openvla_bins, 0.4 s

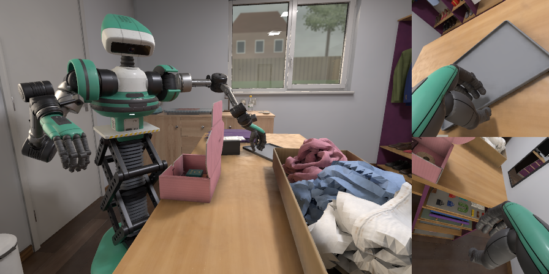R -349 72 599, 2 98 19, 88 7 -46, 36, tips 14 21 124, 21 72 125, 4 73 125, -12 73 122, -27 75 109. L 257 57 1112, 1 98 22, -92 10 -38, 24, tips 15 -27 124, 21 -66 125, 4 -67 125, -12 -68 122, -28 -70 109. Base. Camera 1131, -1 -98 -21

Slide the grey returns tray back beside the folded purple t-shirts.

128 128 128 128 128 128 96 128 128 128 128 128 128 128 128 128 128 128 128 128 128 128 128 137 130 128 128 128 67 128 128 128 128 128 128 128 128 128 128 128 128 128 128 128 128 128 128
